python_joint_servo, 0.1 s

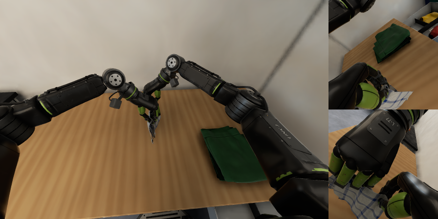R joints 78 15 -70 60 101 -75 -48, 555 4 992, -6 1 -100, 2 100 1, 0, tips 16 47 121, 21 59 126, 5 56 125, -12 52 122, -28 53 109. L joints 81 32 -80 94 105 -66 -32, 449 20 999, -7 1 -100, 1 100 1, 0, tips 16 -47 121, 23 -59 125, 4 -56 124, -13 -53 122, -28 -55 109. Torso joints 449. Base. Head -6 46. Camera 105 -7 1419, 69 -7 -72, -10 -100 0
right.servo_j([1.364, 0.259, -1.220, 1.051, 1.759, -1.307, -0.834])
right.gripper.move(0.000)
right.move_thumb(0.016, 0.047, 0.121)
right.move_index(0.021, 0.059, 0.126)
right.move_middle(0.005, 0.056, 0.125)
right.move_ring(-0.012, 0.052, 0.122)
right.move_little(-0.028, 0.053, 0.109)
left.servo_j([1.422, 0.555, -1.401, 1.642, 1.829, -1.144, -0.551])
left.gripper.move(0.000)
left.move_thumb(0.016, -0.047, 0.121)
left.move_index(0.023, -0.059, 0.125)
left.move_middle(0.004, -0.056, 0.124)
left.move_ring(-0.013, -0.053, 0.122)
left.move_little(-0.028, -0.055, 0.109)
torso.move(0.449)
base.move(0.000, 0.000, 0.000)
head.move(-0.099, 0.800)

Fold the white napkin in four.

right.servo_j([1.354, 0.244, -1.223, 1.025, 1.764, -1.319, -0.837])
right.move_thumb(0.019, 0.067, 0.111)
right.move_index(0.020, 0.042, 0.119)
right.move_middle(0.005, 0.049, 0.121)
right.move_little(-0.027, 0.053, 0.109)
left.servo_j([1.414, 0.553, -1.400, 1.630, 1.846, -1.157, -0.557])
left.move_thumb(0.019, -0.066, 0.111)
left.move_index(0.020, -0.042, 0.118)
left.move_middle(0.005, -0.051, 0.122)
head.move(-0.097, 0.800)
